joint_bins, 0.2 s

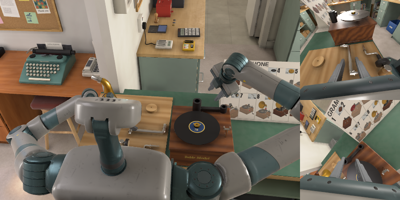R joints 101 64 -81 121 -93 80 115, 593 -301 1106, 44 18 -88, -72 -51 -46, 42. L joints 53 42 -56 108 -83 64 -41, 563 58 916, -2 -77 -64, -100 2 0, 42. Torso joints 690. Base. Camera -389 -190 1940, 74 13 -66, 12 -99 -6

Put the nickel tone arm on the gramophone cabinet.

127 130 129 127 127 125 125 84 128 128 128 128 128 128 128 84 128 128 128 128
